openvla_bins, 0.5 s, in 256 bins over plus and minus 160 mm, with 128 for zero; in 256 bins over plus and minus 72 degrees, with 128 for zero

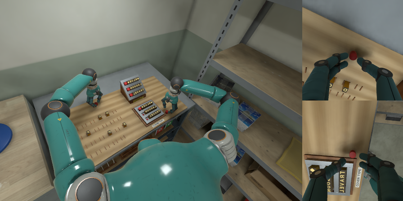R 113 55 966, -13 65 75, 71 59 -38, 31, tips 0 -25 145, 12 24 146, -12 23 146. L -364 13 943, -13 65 75, 51 -60 62, 21, tips 0 19 145, 12 -18 147, -12 -19 146. Base. Camera 1657, 14 -65 -75

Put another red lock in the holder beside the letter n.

128 128 128 128 128 128 63 128 128 128 128 128 128 128 128 128 127 133 134 128 128 128 1 128 121 127 128 135 127 128 134 128 128 128 128
